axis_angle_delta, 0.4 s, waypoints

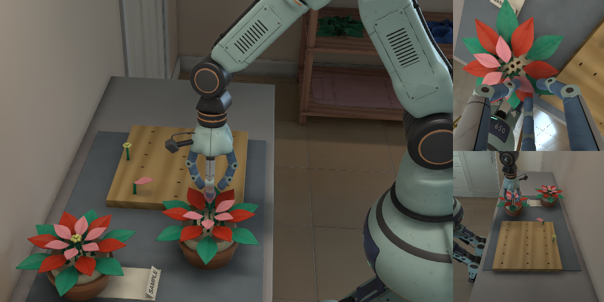R 407 11 151, -1 15 -99, 3 -99 -15, 31, tips 0 -24 146, 20 12 147, -21 12 146. Base. Camera 318 1021 976, 5 -81 -59, -100 -7 2

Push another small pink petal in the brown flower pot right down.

position: 0.0 0.6 -0.2; rotation: -0.97 0.13 0.22 2.6; gripper: 2.1; thumb: 0.0 0.4 0.0; index: -0.3 -0.2 0.0; middle: 0.4 -0.2 0.0
base: -0.1 0.0 0.0
